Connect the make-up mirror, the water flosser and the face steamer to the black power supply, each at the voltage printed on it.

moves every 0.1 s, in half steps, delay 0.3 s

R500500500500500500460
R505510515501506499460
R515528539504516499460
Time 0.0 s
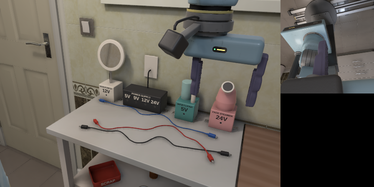C524 R523538335500600500589500454072e454482292

R522544560507524498465
R525550572510530496500
R528554580510534493500
R530558584508534494500
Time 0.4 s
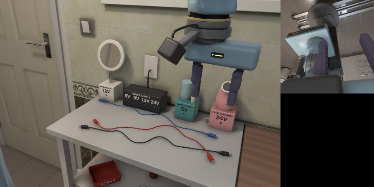C524 R525542341501600502585500447041e456482294

R531560586508534494500
R533560587508536491500
R533560587508534491500
R533562590508534491500
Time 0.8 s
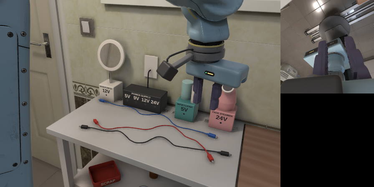C524 R532554358506600507569501428026e466483302

R533564590507536490500
R533562590508536489500
R534562588507536490500
R534562588505534489500
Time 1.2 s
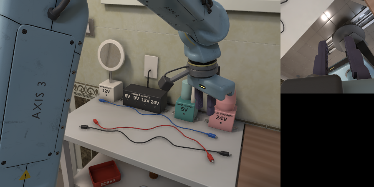C524 R538566375513599510551502414026e477487315

R536562590504534487500
R533560587503534489500
R533562587503534489500
R533562587503534489500
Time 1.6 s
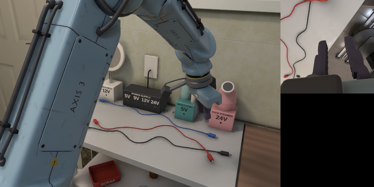C524 R546582397525596509524503403026e486495333

R533562587503536489500
R533560584501536487500
R531558580501534487500
R531556577500534489500
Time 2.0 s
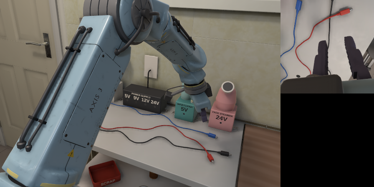C524 R552593414533594504501503400026e489509355

R530550570498532490500
R524544562500526492500
R515530542500516494500
R507514518
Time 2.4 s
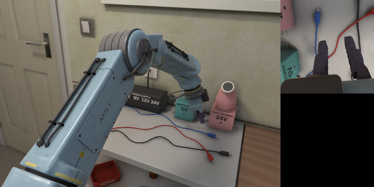C524 R560607433542591492472504404026e491531374

hold
R500498500501500499500
hold
hold
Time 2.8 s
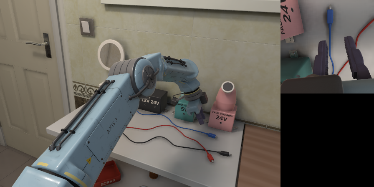C524 R563613441543589487462505407026e494550382

R518516495500502500500
R535536492500504500500
R545548491499506501500
R541546492500504500500
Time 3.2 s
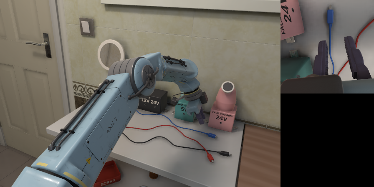C524 R563613441544589487462506408026e494549382

R530542492
R517534494
R506524497
R501518499
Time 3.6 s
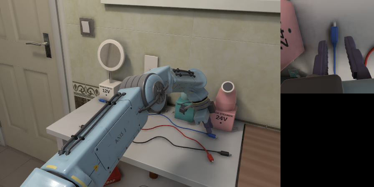C524 R571622439543589486459505409026e501560382

R500512500
R500510500500502500493
R499506499
R499506496
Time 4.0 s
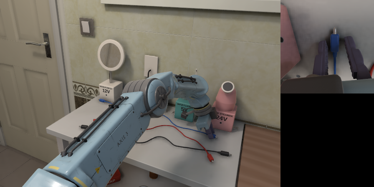C524 R574628438544589486459505409026e503563383

R499506499500500500481
hold
hold
hold
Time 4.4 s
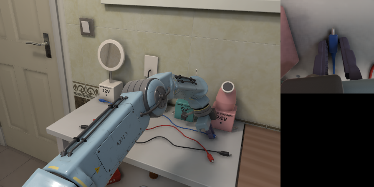C524 R573628437543589485459505409018e502563383

hold
hold
hold
R500504500
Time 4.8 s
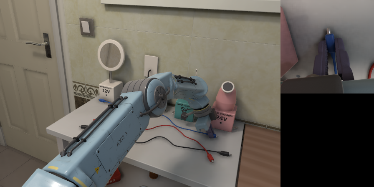C524 R573629437544589485458505409012e502563383

hold
hold
R500492500500492500500
R501478501500482500500
R503460500500472500500
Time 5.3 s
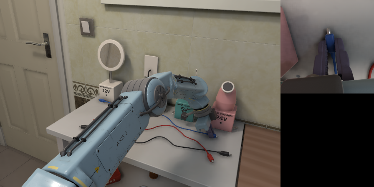C524 R573629437544589485459505409012e502562383

R506454497499466501500
R510452496499462501500
R513460496497462500500
R515472495499462499500
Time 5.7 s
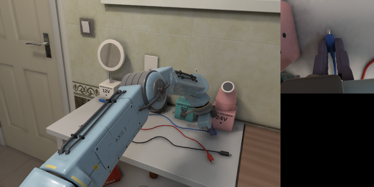C524 R574624437545589491470505405012e501556381

R514484497500462500500
R514490494500460500500
R514496494499460499500
R514500494499462499500
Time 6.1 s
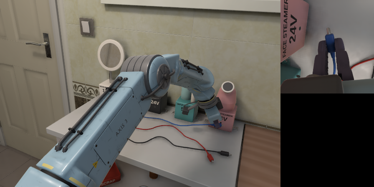C524 R576616436546589502499503400012e503544376

R517500494499462499500
R515502493500462500500
R514502494500462500500
R515502493499462499500
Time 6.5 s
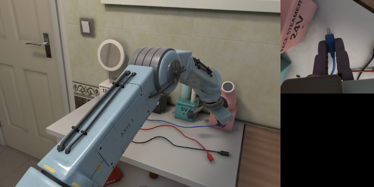C524 R579615435544589513525502403012e508539370

R515502493499462499500
R514502494499460499500e547506460
R514502494500462500500
R513502493500468500500
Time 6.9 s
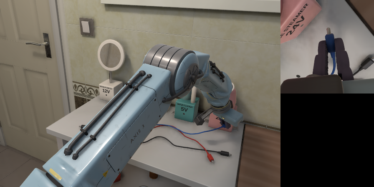C524 R582615434539589525552502414012e516537363

R510502496500474500500
R504502499500486500500
hold
R500500500
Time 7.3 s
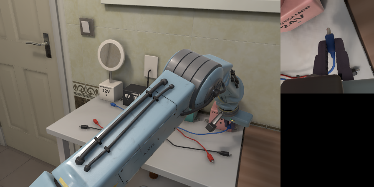C524 R585616432530589535576500435012e525539354

hold
hold
hold
R486506514500488500500
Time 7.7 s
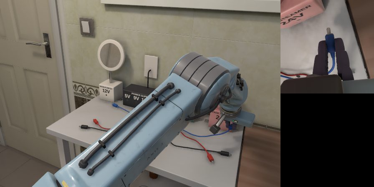C524 R586616432527589537580500440012e527540353

R471514530500478500500
R467524537500476500500
R470526537500478500500
R484520529500488500500
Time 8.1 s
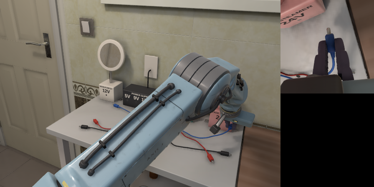C524 R585616433526589538582500443012e527540353

R495512520
hold
hold
R500500500
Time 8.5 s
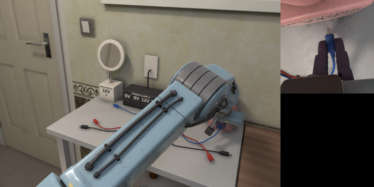C524 R579621441520589541589500455012e528546356

hold
hold
hold
R501500501
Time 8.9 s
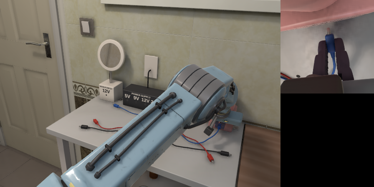C524 R579622442520589541589500455012e527547357

R503500506
R503500508
R503500508
R503498508501500499500
R503498508
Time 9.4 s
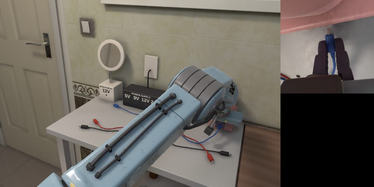C524 R579622443520589541589500455012e527548358

R504498510
R507500513
R507500515
R509498517504498499500
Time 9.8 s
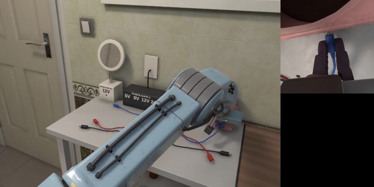C524 R580622444521589541589500455012e527550359

R509498520506498497500
R509498520
R509498520
hold
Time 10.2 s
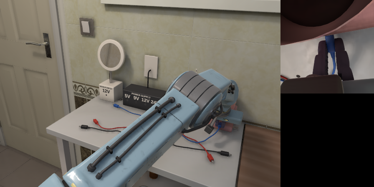C524 R580622445519589540589501455012e527552360

hold
R510498521
R510498521
R510498521507498496500
R510498521
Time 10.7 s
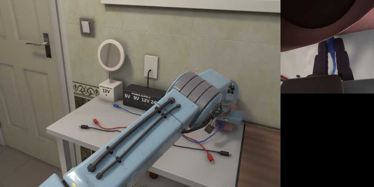C524 R580622445520589540589501455012e527552360

hold
hold
hold
hold
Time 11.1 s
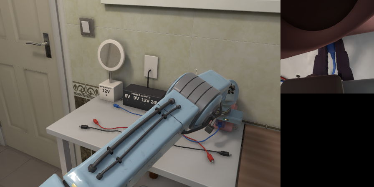C524 R581622445520589541589501455012e527553360

R503498508503500497500
R500498500
R499498499501498499500
hold
hold
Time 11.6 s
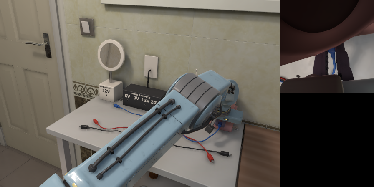C524 R581622446520589541589501455012e527553360

R499498499500500500510
hold
R497498500
hold
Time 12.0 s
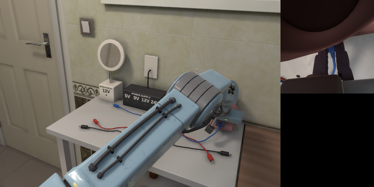C524 R581622446520589541590500456012e527552360

hold
hold
R494486492500500500478
R484472488
R463472495
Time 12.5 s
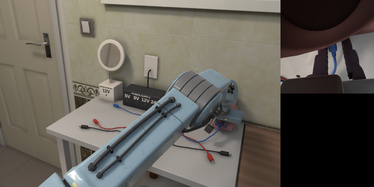C524 R580622446520589541590500456022e527552360

R439484508
R423492517
R414494520
R408496523
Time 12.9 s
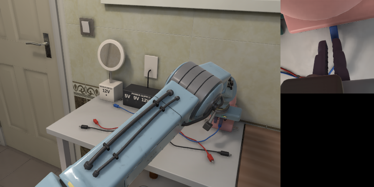C524 R578618444520589541590500455008e525545358

R407496524
R406498526
R404500527501502499500
R404500527
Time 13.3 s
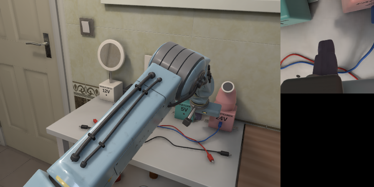C524 R558616449520589541590500456000e516535361

R403500526
R407500524
R407502524
R410506524
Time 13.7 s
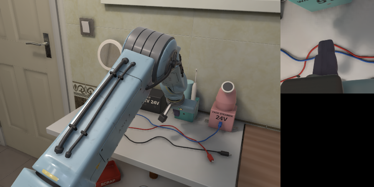C524 R540616454521588542589500455000e502529367

R414508526e448500522
R424514521
R438522515
R462516511
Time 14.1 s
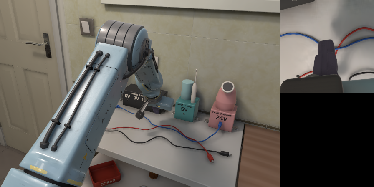C524 R517616460521588542589500455000e488527372

hold
R501500499
hold
B500501500
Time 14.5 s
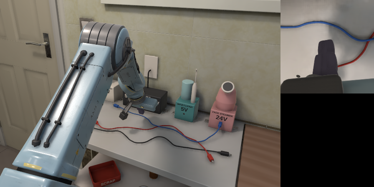C524 R504620464521588542589500455000e479528376

B500509500
B500522500
B500537500
B500548500
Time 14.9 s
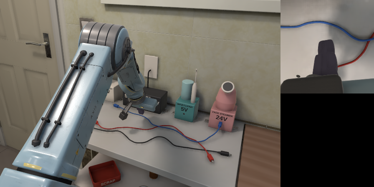C524 R503620464521588542589500455000e479528376

R499500501 B499553499
B499551499
B500543499
B500532500
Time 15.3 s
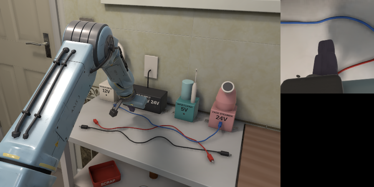C524 R491620470521588542589500455000e466528383

B500517500
hold
hold
hold
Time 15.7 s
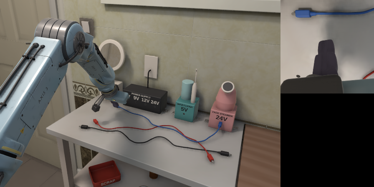C524 R475620478521588542589500455000e449528391

hold
hold
R501500504
R510504530
